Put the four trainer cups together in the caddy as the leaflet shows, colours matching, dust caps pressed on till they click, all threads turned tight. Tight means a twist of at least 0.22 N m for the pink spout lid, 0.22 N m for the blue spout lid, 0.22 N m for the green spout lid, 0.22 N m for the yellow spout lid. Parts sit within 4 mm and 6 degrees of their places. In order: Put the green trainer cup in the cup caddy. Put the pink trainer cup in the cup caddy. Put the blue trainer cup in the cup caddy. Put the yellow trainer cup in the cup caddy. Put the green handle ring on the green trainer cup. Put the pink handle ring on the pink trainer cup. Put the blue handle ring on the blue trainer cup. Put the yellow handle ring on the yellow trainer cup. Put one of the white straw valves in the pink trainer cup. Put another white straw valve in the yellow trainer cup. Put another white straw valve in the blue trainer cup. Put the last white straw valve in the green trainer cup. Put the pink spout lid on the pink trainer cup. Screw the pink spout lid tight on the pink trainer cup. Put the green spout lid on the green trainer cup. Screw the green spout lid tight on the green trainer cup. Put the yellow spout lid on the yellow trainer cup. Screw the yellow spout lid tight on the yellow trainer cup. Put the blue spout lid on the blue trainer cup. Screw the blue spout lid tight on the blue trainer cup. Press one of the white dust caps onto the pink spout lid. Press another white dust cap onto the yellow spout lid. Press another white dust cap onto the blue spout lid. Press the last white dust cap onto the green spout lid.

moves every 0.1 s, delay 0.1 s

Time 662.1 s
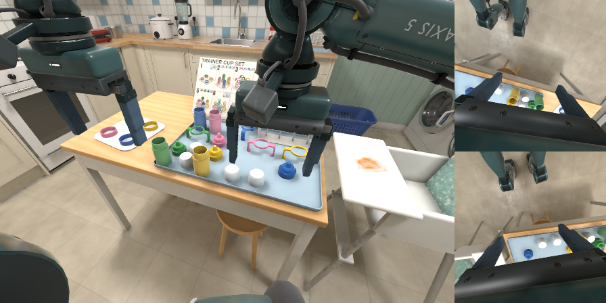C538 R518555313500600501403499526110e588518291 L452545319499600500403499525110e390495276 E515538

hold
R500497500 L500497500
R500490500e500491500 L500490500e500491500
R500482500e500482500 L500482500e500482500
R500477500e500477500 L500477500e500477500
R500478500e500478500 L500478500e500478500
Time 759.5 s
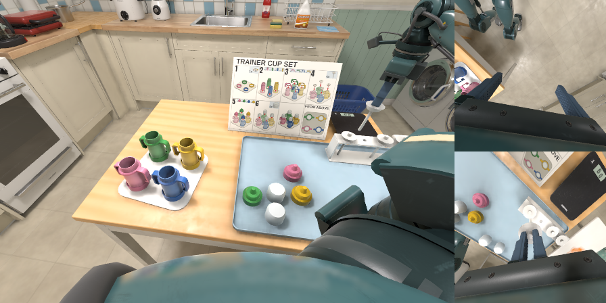C545 R607573375500600501568499573011e616541304 L394544236499600500415499447110e390515166 E468545

R434500489499494501500
R435502489499494501500
R434502490499493501500
R435501490500493501500
R434501490500493501500
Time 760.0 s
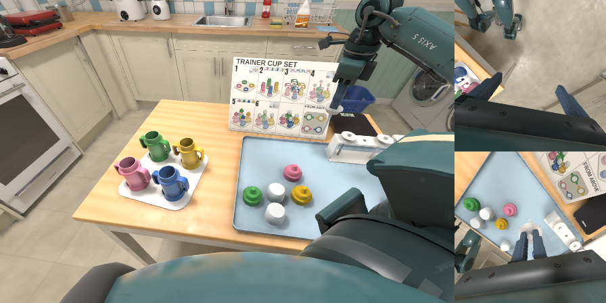C545 R569572369501600500558499581011e611540313 L394544236499600500415499447110e390515166 E468545

R435501489499492501500
R435502490499492501500e472495530
R436501490500492500500
R436500490500492500500
R435501489500491500500
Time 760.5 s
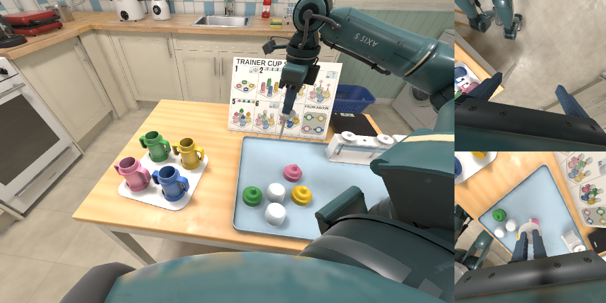C545 R535572364501600500546499589011e595538330 L394544236499600500415499447110e390515166 E468545

R436501490500492501500
R436501490500492501500e451494527
R436501491500492501500e449492523
R436500490500492500500
R437500490500492500500
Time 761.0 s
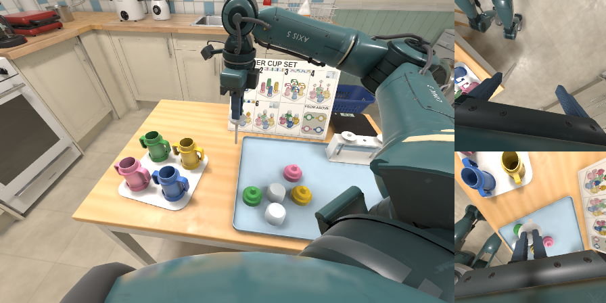C545 R500573358501600500532500595011e569535344 L394544236499600500415499447110e390515166 E468545

R435501490500492501500
R435501491501492501500
R436501491501493501500
R436501491501494501500
R437501491500494501500
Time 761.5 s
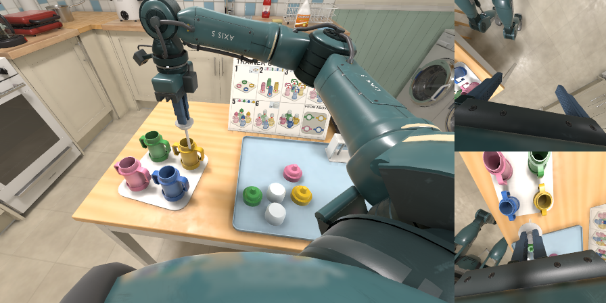C545 R466573352500600500519500598011e535533346 L394544236499600500415499447110e390515166 E468545

R436500492501494501500
R437503492501495501500
R439508492501496501500
R450515494501497501500
R466524496
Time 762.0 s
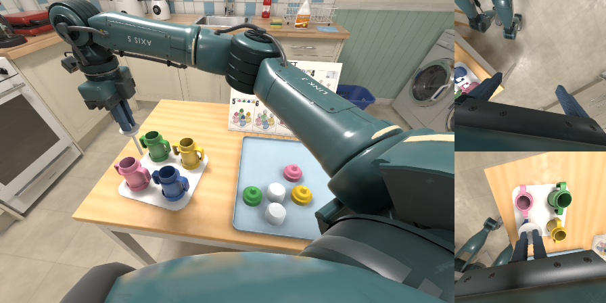C545 R432576347500600499510501600011e503533333 L394544236499600500415499447110e391515166 E468545

R483534499
R494543502
R499540502500500500500
R501528501
R501515500
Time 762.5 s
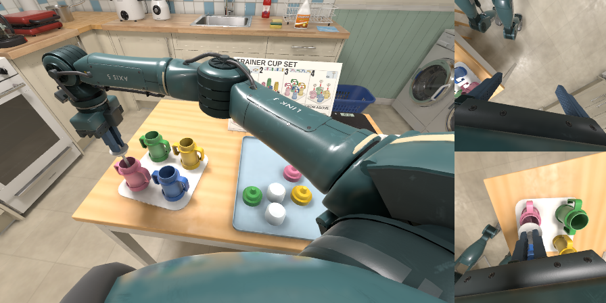C545 R426593346500600500509500600011e499541330 L394544236499600500415499447110e390515166 E468545

R501506500
hold
hold
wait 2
R499506500
R499512501
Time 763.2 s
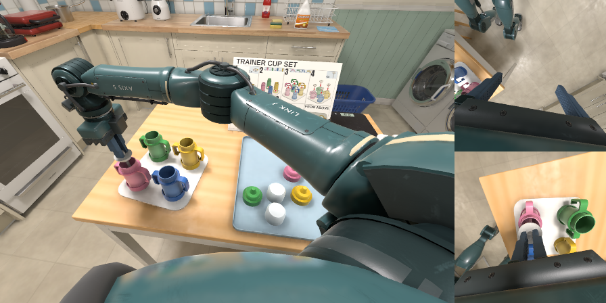C545 R426597346500600500509500600011e499543331 L394544236500600500415500447110e390515166 E468545

R500515501
R500515500
R500513500
R500511500
R500506500
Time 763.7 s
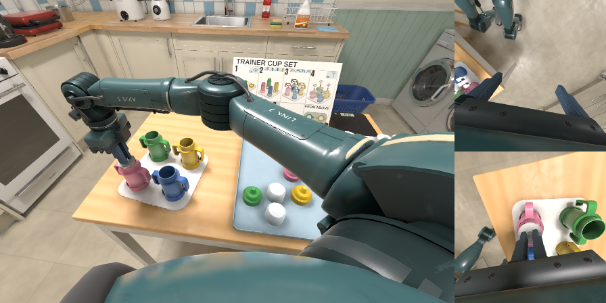C545 R426605347500600500509500600011e499547330 L394544236500600500415500447110e390515166 E468545

hold
R500502500
hold
R500502500500500500519
hold
hold
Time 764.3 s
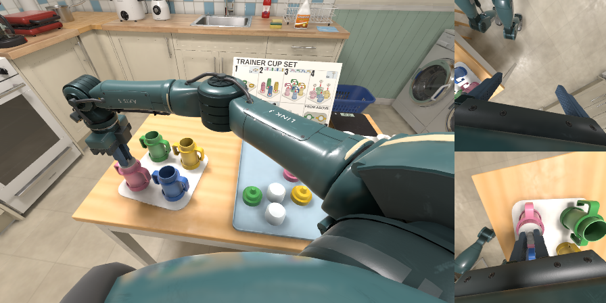C545 R425605347500600500509500600025e499547330 L394544236500600500415500447110e390515166 E468545

hold
hold
hold
R500492500
R502483500
R511472502
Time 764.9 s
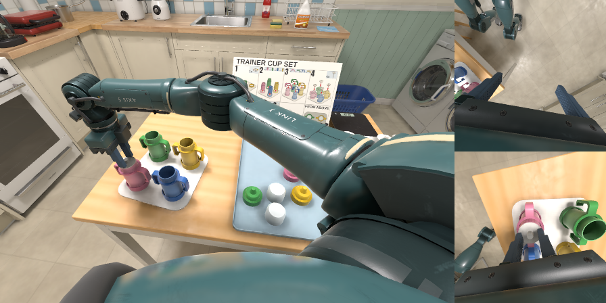C545 R426603346500600500509500600030e499547330 L394544236500600500415500447110e390515166 E468545

R524466504500502500500
R542469508500505500500
R556478510499508500500
R564487511499510500500
R566494511499511499500
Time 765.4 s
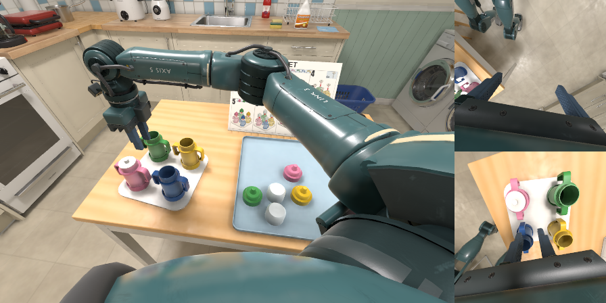C545 R448588351499600501519500598030e524540343 L394544236500600500415500447110e390515166 E468545

R567498511499513499500
R567500511499514499500
R567501511499515499500
R567501511499515499500
R566502511499516499500
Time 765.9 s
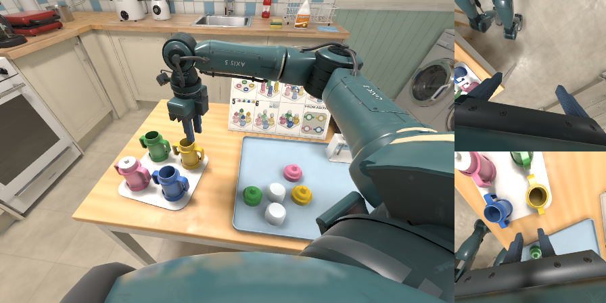C545 R481587356499600500541500591030e552540347 L394544236500600500415500447110e390515166 E468545

R566502512500517500500e560499484
R567501512500517500500e560499479
R566500511499517499500e553500476
R566501512499518499500e549501473
R565501512500517499500e546501470
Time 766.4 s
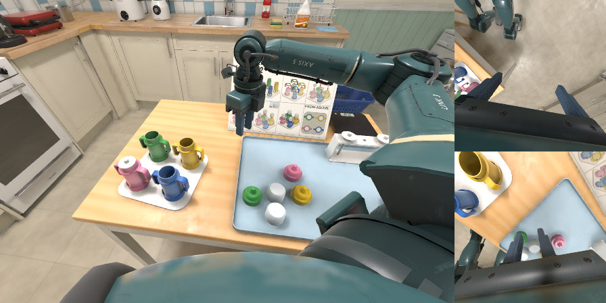C545 R516588363500600500567500574030e584541338 L394544236500600500415500447110e390515166 E468545

R566501512500517500500e542501468
R565501512500517500500e537500467
R566501512500516499500
R566500512500515499500
R566500512500515500500
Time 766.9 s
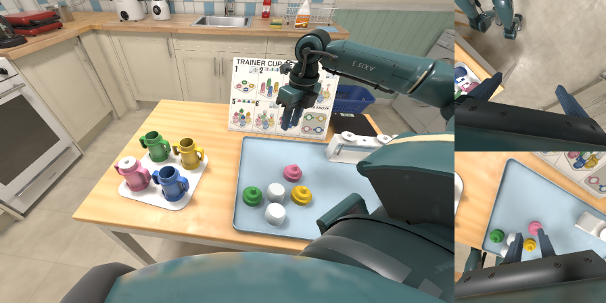C545 R555588370500600500588500548030e608541317 L394544236500600500415500447110e390515166 E468545

R565501512500515500500
R566501512500513499500
R566501513500512499500
R565503513500511499500e508502487
R563507512500509500500e506502491
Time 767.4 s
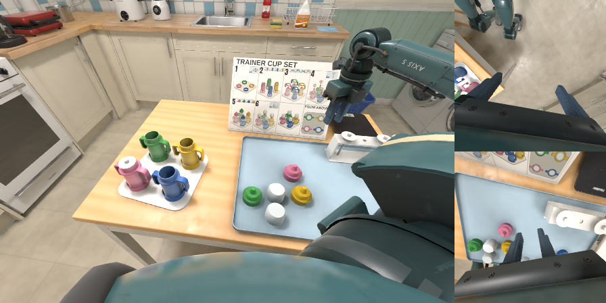C545 R587589376500600500596500527030e615540307 L394544236500600500415500447110e390515166 E468545

R552515509500506500500e503501495
R538522507501503499500e502500498
R520522504e501501500
R507518502e500501501
R500511501
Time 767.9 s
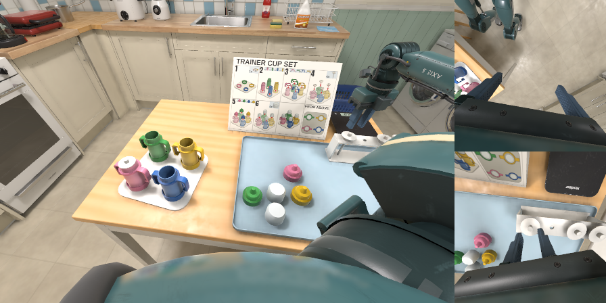C545 R608598379500600500598500520030e616541304 L394544236500600500415500447110e390515166 E468545

R499504500
hold
R500500500500501500500
hold
hold
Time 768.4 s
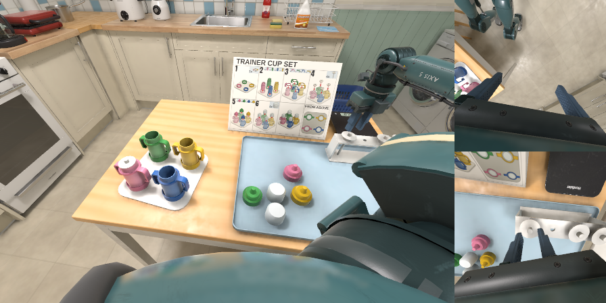C545 R608599380500600500598500519030e616541305 L394544236500600500415500447110e390515166 E468545

R500506500
R500512500
R500514499
R500512499
R500508500
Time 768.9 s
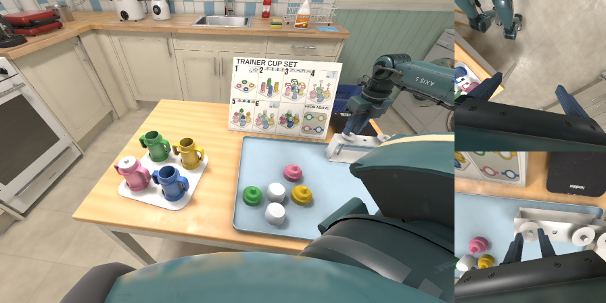C545 R607604379500600500598500519030e616541305 L394544236500600500415500447110e390515166 E468545

hold
R500501500
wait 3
R500500500500500500470
hold
hold
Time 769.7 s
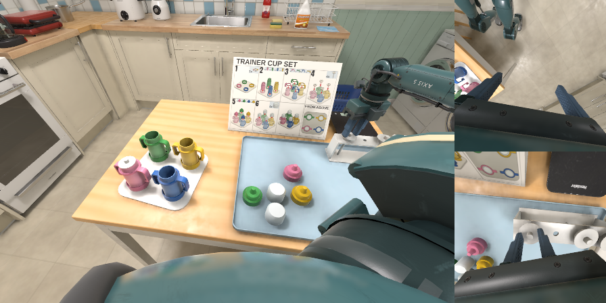C545 R608606379500600500598500519025e616541305 L394544236500600500415500447110e390515166 E468545

hold
hold
hold
R500496500
R500489500
R500480500
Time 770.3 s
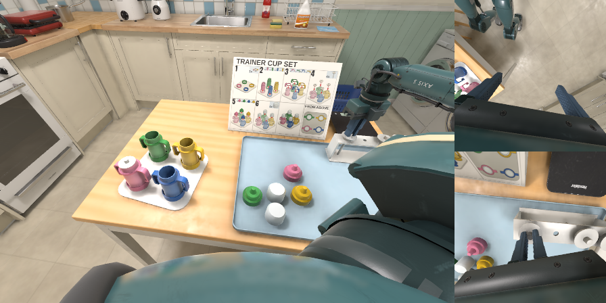C545 R607605379500600500598500519011e616541305 L394544236500600500415500447110e390515166 E468545

R500470501
R500464501
R500462500
R497463500
R493464500
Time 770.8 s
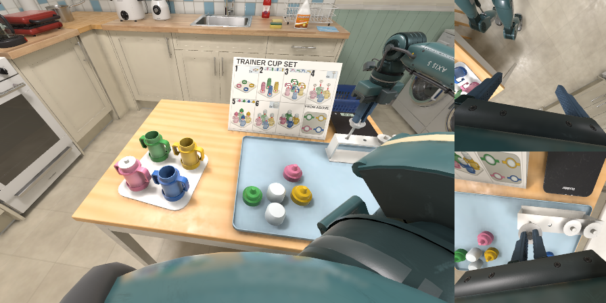C545 R608587379500600500598500519011e616540305 L394544236500600500415500447110e390515166 E468545

R481470499500498500500
R462477498500496500500
R446485497499495500500
R439492496499494500500
R436498495499492500500
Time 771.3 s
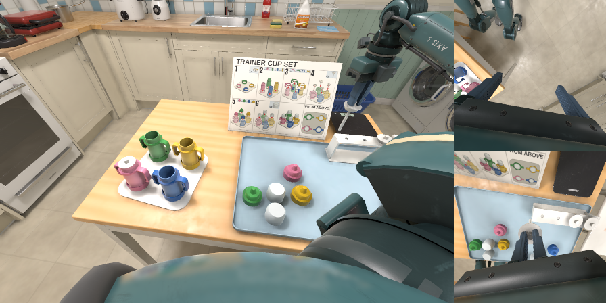C545 R593575379500600500597500523011e613540309 L394544236499600500415499447110e390515166 E468545

R436499495500491500500
R435499495500490501500
R436499496500490501500e479497526 Le500500500
R436500496500489501500
R436499496500489500500
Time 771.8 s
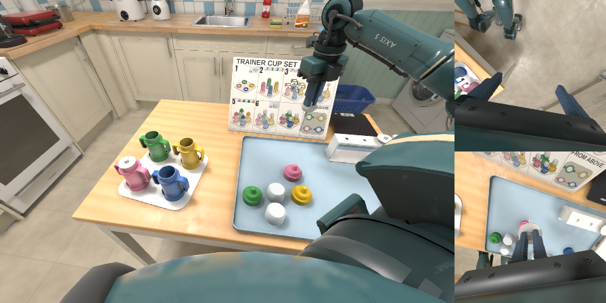C545 R555574376500600500591499541011e602539324 L394544236499600500415499447110e390515166 E468545

R436500495499489500500
R436499496500489500500
R437499496500489501500
R436499496500489501500e455495525
R435499496500489500500e452493522
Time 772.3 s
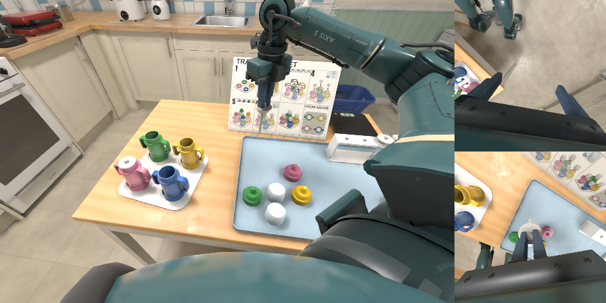C545 R520574374500600500581500559011e580538339 L394544236499600500415499447110e390515166 E468545

R436499496501490500500
R436500495500491501500
R437499496500491501500
R436502496501492500500
R438507496501494500500
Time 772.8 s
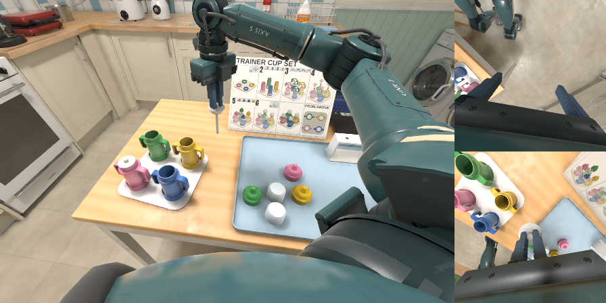C545 R489573371500600499570500572011e557536346 L394543236499600500415499447110e391514166 E468545

R449515497501496501500
R467525499
R483535500500499501500
R495542500
R500540500
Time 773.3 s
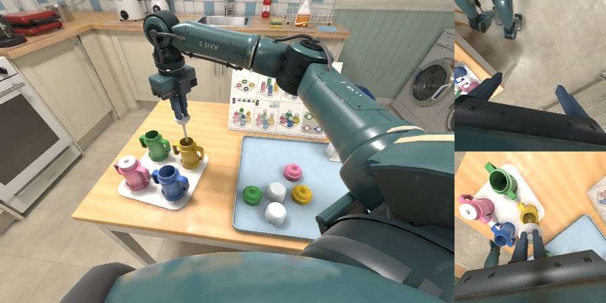C545 R466585370500600499565500576011e537541346 L394543236499600500415499447110e391514166 E468545

R502528500
R501515500
R500506500
hold
hold
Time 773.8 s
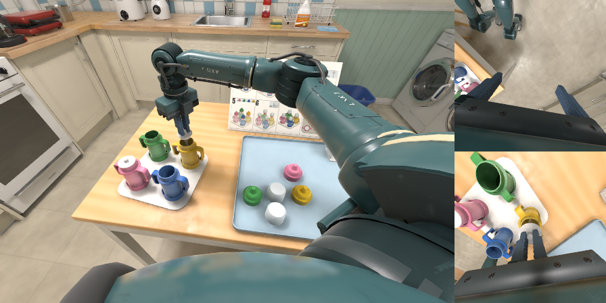C545 R466596370500600500565500576011e538545346 L394543236500600500415500447110e391514166 E468545

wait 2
R500506500
R500512500
R500516500
R500515500501500500500
R500514500
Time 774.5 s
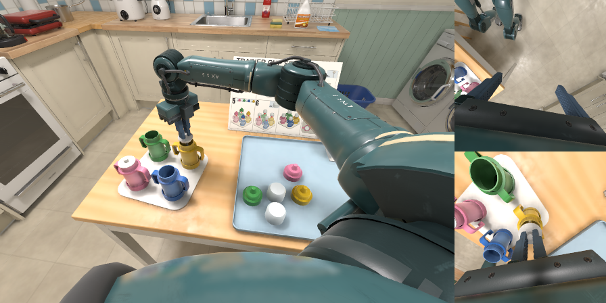C545 R466600370500600500565500576011e538547346 L394543236500600500415500447110e391514166 E468545

R500511500
R500506500
hold
hold
R500503500500500500519
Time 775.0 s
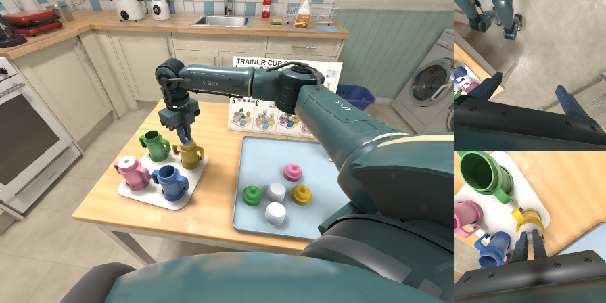C545 R466604370500600501565500576011e538549346 L394543236499600500415500447110e391514166 E468545

hold
R500502500
hold
hold
hold
R500493500
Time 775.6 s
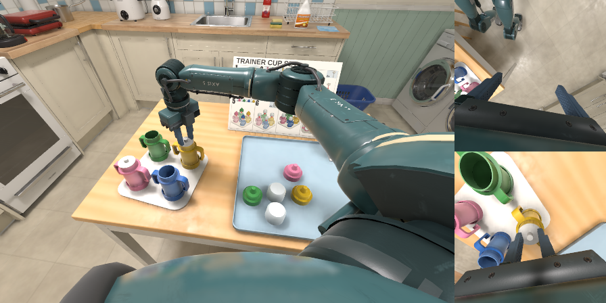C545 R466604370500600501565500576030e538549346 L394543236500600500415500447110e391514166 E468545

R502484500
R511471501500501500500
R524464501499503500500
R542468502499508500500
R556478502500512500500
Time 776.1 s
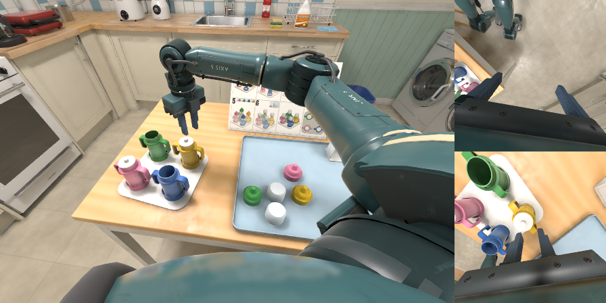C545 R473592370500600500567500574030e543544347 L394543236500600500415500447110e391514166 E468545

R565487502500516499500
R567494501499519499500
R568498501499521500500
R567501502499523500500e558498478
R568501502499525499500e555496474
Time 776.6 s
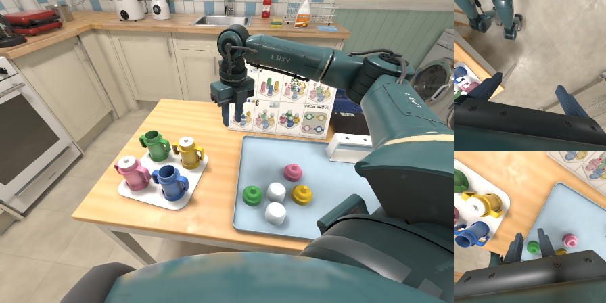C545 R511587371499600500590500544030e579542340 L394543236500600500415500447110e391515166 E468545

R567501502500526499500
R567501502500527499500
R567501502500527500500
R566500502499527500500
R567500503499528499500
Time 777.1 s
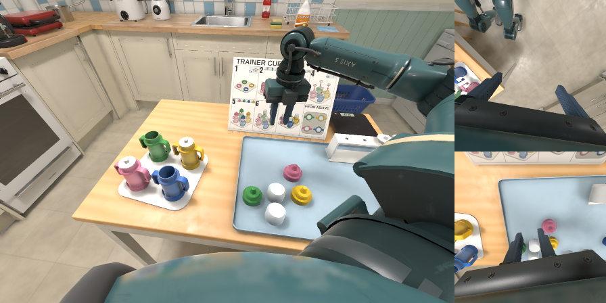C545 R544588372500600501600500501030e599542326 L394544236500600500415500447110e390515166 E468545

R567501503500529499500
R567501503500528500500
R566500502500527500500
R566500502500526499500
R568501503500525499500
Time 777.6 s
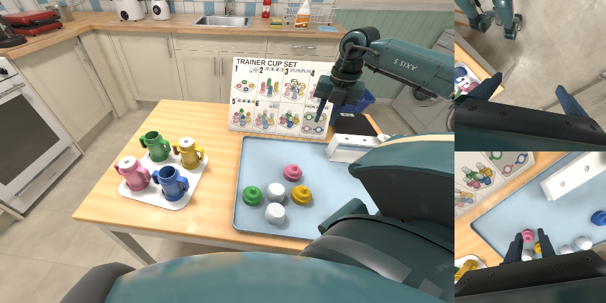C545 R584588374500600500585500447030e615540306 L394544236500600500415500447110e390515166 E468545

R566501503500523499500e509500483
R568500503500522499500e507503487
R567501503500520499500
R567503503500518499500
R565507502500516499500
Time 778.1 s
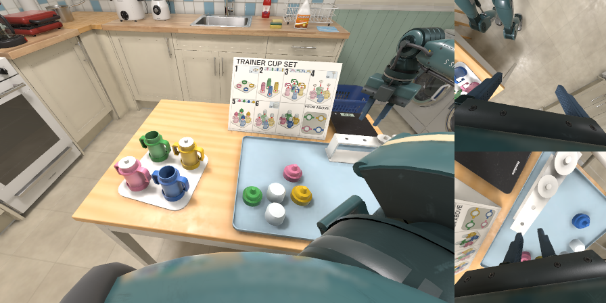C545 R616589375500600499560500420030e618540300 L394544236500600500415500447110e390515166 E468545

R553515502501511499500
R539522502501505499500
R520522502
R507518501500500499500
R501511500
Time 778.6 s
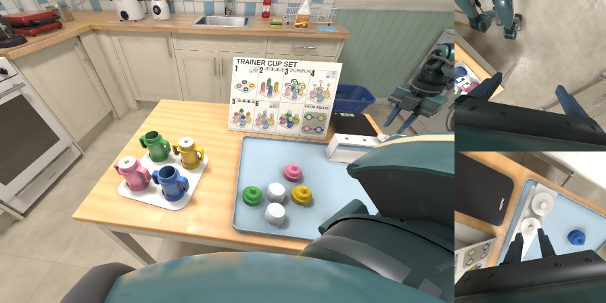C545 R637598375500600500549500413030e617540303 L394544236500600500415500447110e390515166 E468545

hold
R499500501
hold
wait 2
R499506500
R499512499500500501500
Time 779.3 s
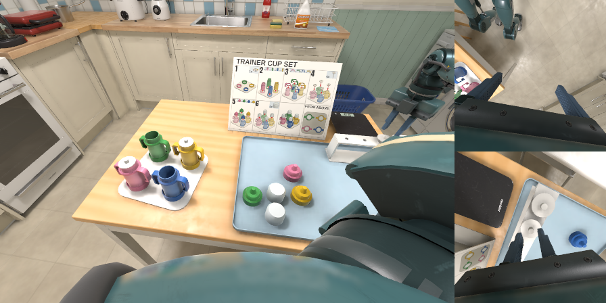C545 R637600376501600500549500413030e617540303 L394544236500600500415500447110e390515166 E468545

R500515499
R500513499
R500508500
hold
R500501500
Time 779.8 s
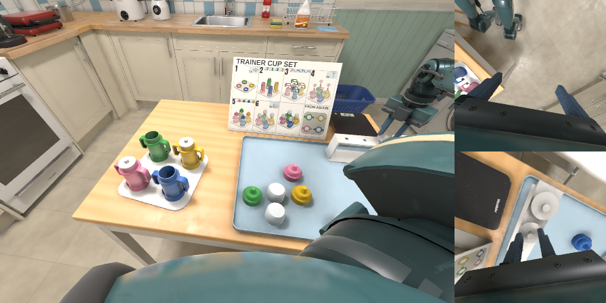C545 R636605375500600500549500413030e616540304 L394544236500600500415500447110e390515166 E468545

hold
hold
hold
R500500500500500500470
hold
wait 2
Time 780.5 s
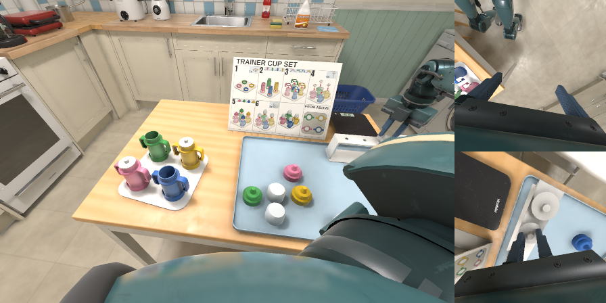C545 R636606375500600500549500413019e616540304 L394544236500600500415500447110e390515166 E468545

hold
hold
R500496500
R500489500
R500480500
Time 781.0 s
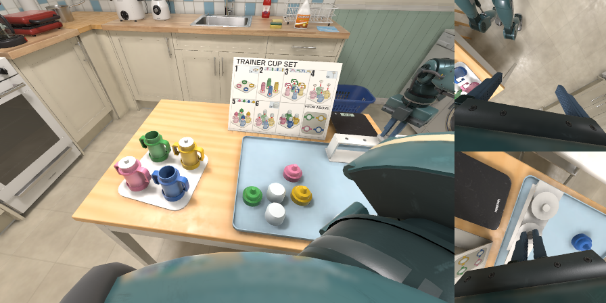C545 R637604375500600500549500413011e616540304 L394544236500600500415500447110e390515166 E468545

R499470501
R500464501
R500462500
R498463500e500503502
R494465499
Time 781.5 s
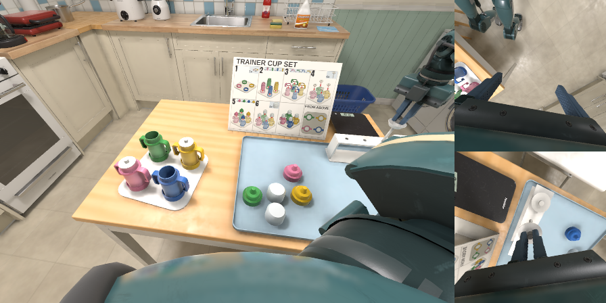C545 R636585375500600500549500413011e616540303 L394544236499600500415500447110e390515166 E468545

R481470497500498500500
R462478493500496499500
R447485489500493500500
R440492487499491501500
R436498486499489501500
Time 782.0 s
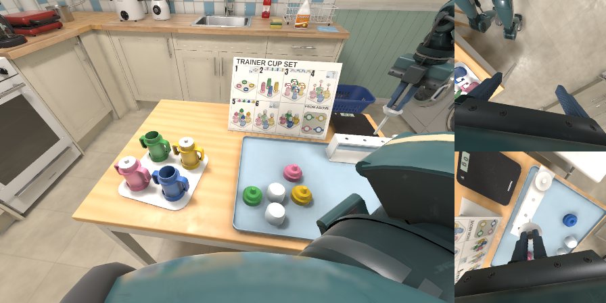C545 R619574372501600501555500417011e618540300 L394544236499600500415499447110e391515166 E468545

R435500486499488501500
R435500486499487501500e499502504
R435500486499485502500e496504511
R435500487499484501500
R436500487499484501500
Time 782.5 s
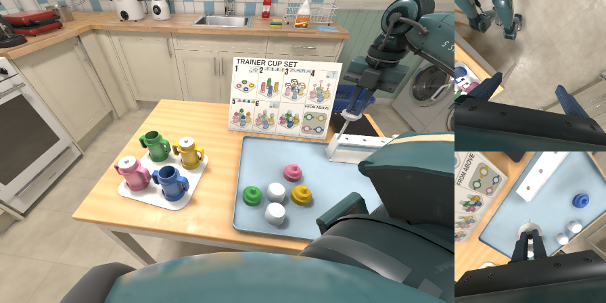C545 R585574365501600500574500432011e618540300 L394544236499600500415499447110e390515166 E468545

R436500486499484501500
R435500486499483501500
R436500487499483501500
R436499487500483501500
R436499487500483501500
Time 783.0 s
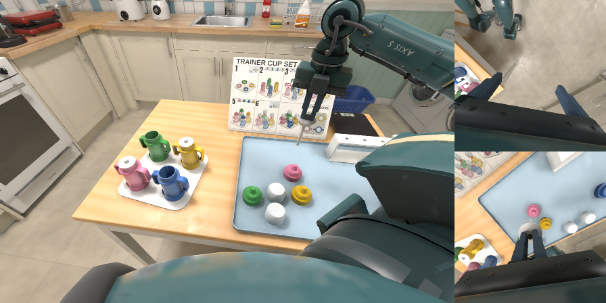C545 R547573357500600500592500461011e607540318 L394543236499600500415499447110e391515166 E468545

R437499487500483500500e464498537
R436500487500482500500e459495537
R436499487500483501500
R437499486500484501500
R438499487500485500500
